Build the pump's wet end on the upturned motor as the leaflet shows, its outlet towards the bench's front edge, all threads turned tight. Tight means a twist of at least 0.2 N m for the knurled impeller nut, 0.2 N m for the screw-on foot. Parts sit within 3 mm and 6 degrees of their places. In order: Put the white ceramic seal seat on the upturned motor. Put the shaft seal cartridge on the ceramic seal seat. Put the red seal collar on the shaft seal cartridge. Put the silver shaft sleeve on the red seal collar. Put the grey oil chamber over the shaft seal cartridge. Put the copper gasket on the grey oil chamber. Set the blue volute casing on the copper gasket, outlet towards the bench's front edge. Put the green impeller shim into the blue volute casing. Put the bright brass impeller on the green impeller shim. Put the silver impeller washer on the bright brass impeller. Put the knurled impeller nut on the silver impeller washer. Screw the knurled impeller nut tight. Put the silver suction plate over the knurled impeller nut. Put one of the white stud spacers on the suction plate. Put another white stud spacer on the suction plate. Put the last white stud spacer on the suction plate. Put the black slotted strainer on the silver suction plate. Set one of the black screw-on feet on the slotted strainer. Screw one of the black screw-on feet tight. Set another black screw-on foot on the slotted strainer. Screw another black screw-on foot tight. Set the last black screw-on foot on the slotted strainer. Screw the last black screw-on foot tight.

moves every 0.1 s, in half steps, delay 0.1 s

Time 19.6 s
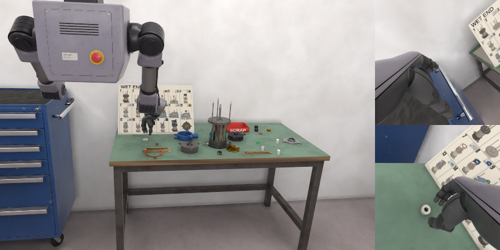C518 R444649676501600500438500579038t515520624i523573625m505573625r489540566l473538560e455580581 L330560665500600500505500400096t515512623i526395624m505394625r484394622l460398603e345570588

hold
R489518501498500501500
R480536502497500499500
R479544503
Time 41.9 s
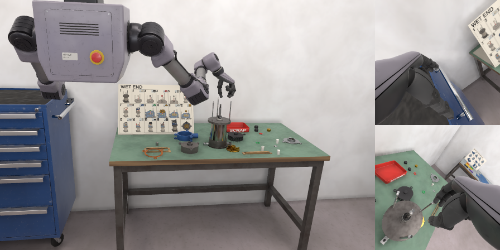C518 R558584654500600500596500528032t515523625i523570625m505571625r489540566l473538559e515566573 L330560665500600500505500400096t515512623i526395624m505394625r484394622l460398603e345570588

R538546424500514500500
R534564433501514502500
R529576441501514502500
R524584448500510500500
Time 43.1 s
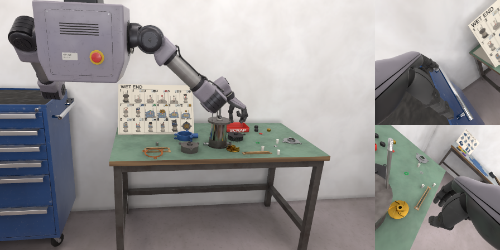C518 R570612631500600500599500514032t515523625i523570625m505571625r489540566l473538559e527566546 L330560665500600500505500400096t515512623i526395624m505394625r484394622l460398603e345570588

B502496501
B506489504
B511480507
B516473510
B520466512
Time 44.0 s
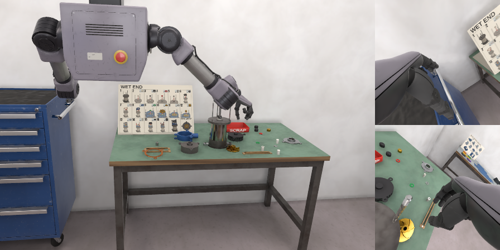C518 R583612652500600500598500519032t515523625i523570625m505571625r489540566l473538559e544566565 L341560673500600500510500401096t515512623i526395624m505394625r484394622l460398603e360570598

B535441521
B537437523
B538436523
B537436523
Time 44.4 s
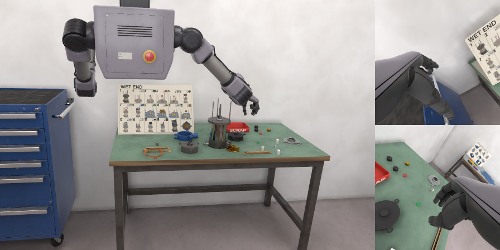C518 R598612678500600500597500525032t515523625i523570625m505571625r489540566l473538559e565566589 L356560685500600500516500401096t515512623i526395624m505394625r484394622l460398603e379570610

B537437523
B536439522
B534441521
B532445520
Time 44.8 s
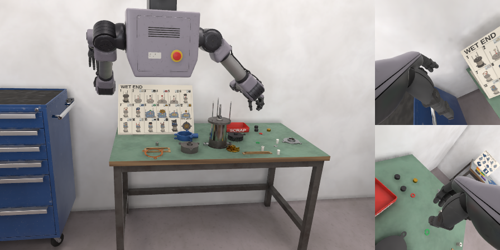C518 R613612707500600500595500532032t515523625i523570625m505571625r489540566l473538559e585566616 L370560698500600500522500403096t515512623i526395624m505394625r484394622l460398603e399570625

B529450518
B525456516
B521463513
B518469511
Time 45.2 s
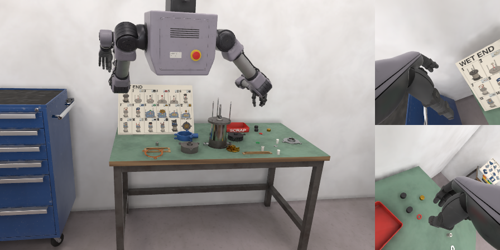C518 R623611731500600500593500536032t515523625i523570625m505571625r489540566l473538559e600566638 L382560710500600500528500404096t515512623i526395624m505394625r484394622l460398603e413570638

B514477508
B509484506
hold
hold
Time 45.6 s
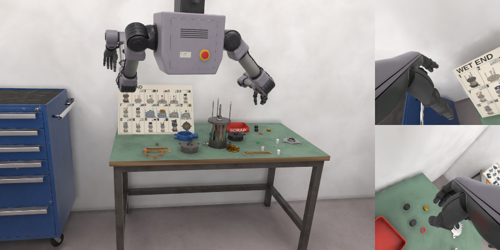C518 R628612743500600500592500539032t515523625i523570625m505571625r489540566l473538559e607566650 L387560716500600500530500405096t515512623i526395624m505394625r484394622l460398603e420570645

hold
hold
hold
hold
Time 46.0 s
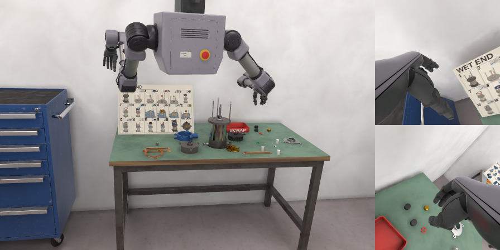C518 R627612743500600500592500539032t515523625i523570625m505571625r489540566l473538559e607566650 L386560715500600500530500405096t515512623i526395624m505394625r484394622l460398603e421570645

hold
hold
Rt500498500i500504501m500498499
Rt500488501i501514502m500485490
Rt500476501i502525501m500478474
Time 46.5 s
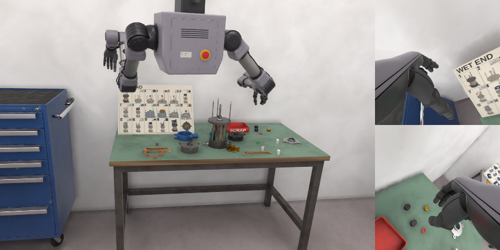C518 R628612743500600500592500539033t515523625i523571626m505570625r489540566l473538559e607566650 L387560715500600500530500405096t515512623i526395624m505394625r484394622l460398603e421570645

Rt501470499i503528499m500476457
Rt500476497i502521497m500488462
Rm500498479
Rm500499493
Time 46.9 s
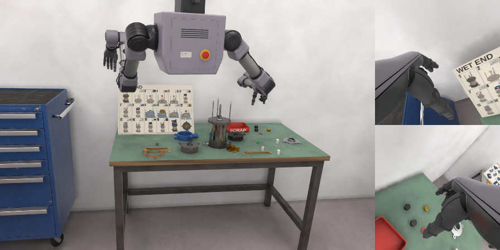C518 R628612743500600500592500539064t515493625i526601626m505543583r489540566l473538559e607566650 L387560715500600500530500405096t515512623i526395624m505394625r484394622l460398603e421570645

Rm500500496
Rm500499497
R502514492t500508501i499494501
R505538479500502500500t500511501i499490501
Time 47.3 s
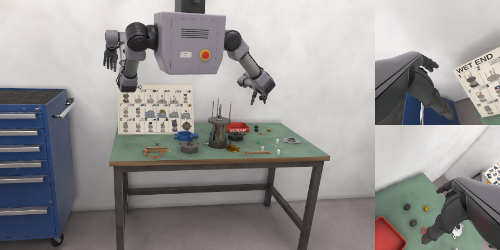C518 R628612743500600500592500539071t515488623i526605625m505544575r489540566l473538559e607566650 L387560715500600500530500405096t515512623i526395624m505394625r484394622l460398603e421570645

R507562467500504500500t500513501i499488501
R510578460500508500500t500511496i499489498
R513588457500510500500t500511491i499490493
R512588455500512500500t500511487i499490489
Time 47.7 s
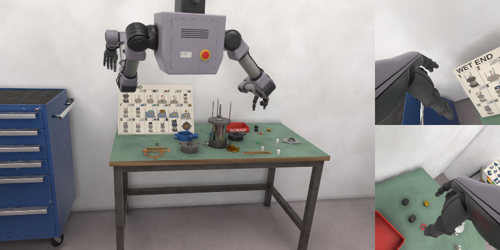C518 R629623738500600500593500536050t515502624i525591626m505543574r489540566l473538559e606569645 L387560715500600500530500405096t515512623i526395624m505394625r484394622l460398603e421570645

R511586453500508500500t501511488i500490487
R512584455t500510492i499491490
R511576462t500508496i499490495
R508564473t500502499i500497499
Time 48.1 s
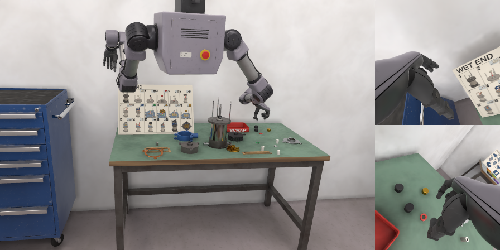C518 R632641728500600500595500531029t515517610i524577611m505543574r489540566l473538559e602574640 L387560715500600500530500405096t515512623i526395624m505394625r484394622l460398603e421570645

R503542485t500503500i499496500
R502520495i500498499
R500504500t501507499i500494498m500500498r500500498l500500498
Rt500501500i500499500m500501500r500500501l500500501
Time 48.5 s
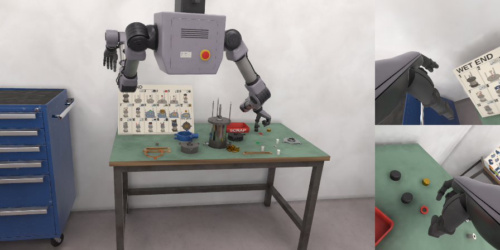C518 R633650724500600500595500531020t515522609i523571609m505543574r489540566l473538559e599577638 L387560715500600500530500405096t515512623i526395624m505394625r484394622l460398603e421570645

Rt501502499i500497499m500500499r500501500l500500499
Rt500498500i500502501m500500501r500500501l500500501
R501504502
R504524507
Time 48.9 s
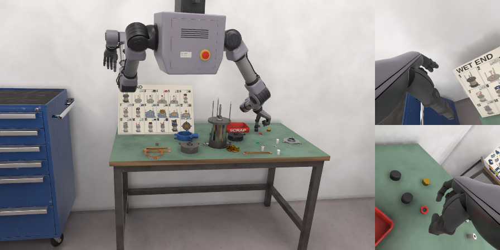C518 R633650724500600500595500531017t516524608i523568609m505544573r489540566l473538559e599577638 L387560715500600500530500405096t515512623i526395624m505394625r484394622l460398603e421570645

R508544514
R508554514
R507554512
R503542505
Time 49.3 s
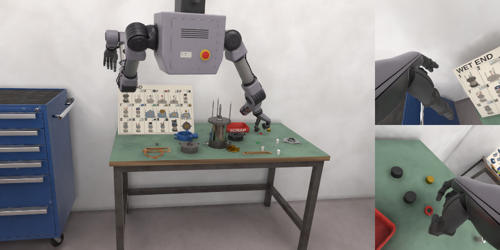C518 R634658727499600500595501531020t516523608i523570610m505544574r489540566l473538559e593579644 L387560715500600500530500405096t515512623i526395624m505394625r484394622l460398603e421570645

R501530502
R500516500
hold
hold
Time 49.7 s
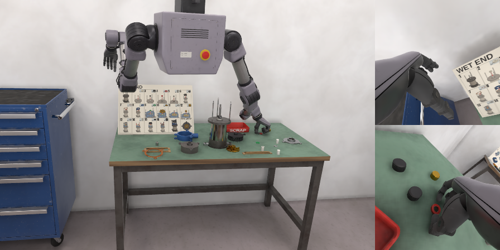C518 R634664728500600500595500531019t516522608i523570609m505544574r489540566l473538559e588581649 L387560715500600500530500405096t515512623i526395624m505394625r484394622l460398603e421570645

Rt500502501i500499501
Rt500505501i500496501
hold
Ri500495500
Rt500502500i500495500
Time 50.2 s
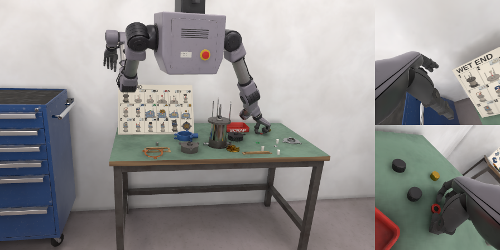C518 R634664728500600500595500531014t516526608i523567609m505544574r489540566l473538559e588581649 L387560715500600500530500405096t515512623i526395624m505394625r484394622l460398603e421570645

Ri500495500
Rt500502500i500496500
Rt500499500i500499500
Rt500502499i500498499m500500498r500500499l500500499
Rm500500497r500500497l500500497
Rt500504499i500496499m500500497
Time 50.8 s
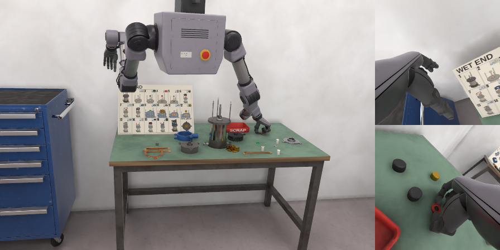C518 R634664728500600500595500531011t516527608i522562609m505544574r489540566l473538559e588581649 L387560715500600500530500405096t515512623i526395624m505394625r484394622l460398603e421570645

Rm500500497r500500497
Rm500500497r500500497l500500498
hold
Rm500500497r500500497l500500498
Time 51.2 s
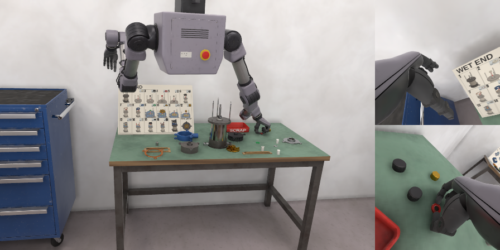C518 R634664728500600500595500531010t515528608i522561609m505544570r489540562l473538556e588581649 L387560715500600500530500405096t515512623i526395624m505394625r484394622l460398603e421570645

R498500496
R499492498m500500497r500501498l500501498
R499480498
R501462502t501505499i500495498m500501498r500501499
